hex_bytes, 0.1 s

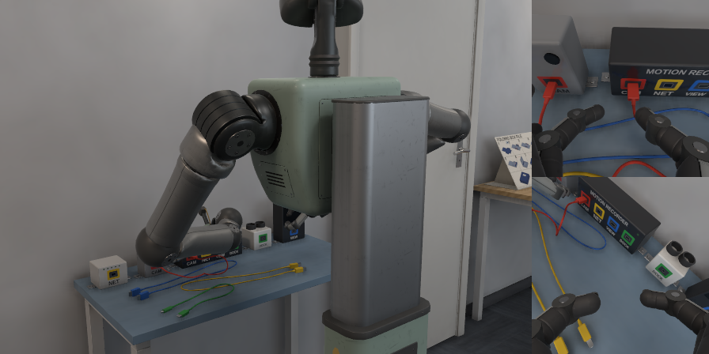R 62 486 1702, -74 57 35, 14 -37 92, 36, tips 0 -28 129, 23 103 129, 0 26 131, -23 99 132. L -226 559 1631, -50 58 65, 81 5 58, 31, tips 0 24 144, 23 -88 139, 0 -24 146, -23 -88 140. Base. Camera 1423, 0 20 98, 100 1 0

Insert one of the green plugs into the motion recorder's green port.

8047FD801800800800B608008008008008008008008008008008008007D76FE76679082D8B2B6A8008008008007E47E88008008008007DC7DE800800800
